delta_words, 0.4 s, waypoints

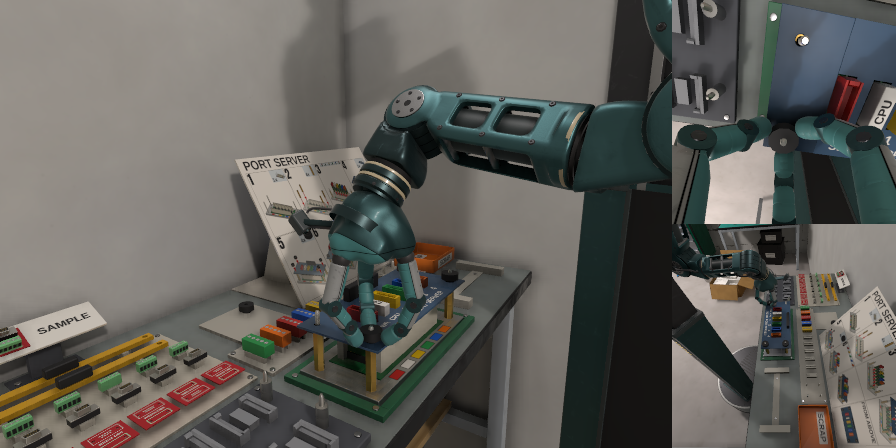R 34 231 463, 0 100 1, 83 0 55, 25, tips 0 -22 151, 18 10 151, -18 10 151. Base. Camera 320, -1 22 98, 100 3 0

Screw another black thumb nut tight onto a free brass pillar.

R right 0 ccw 23 close 18t500508497i489493495m512493495 B500500500
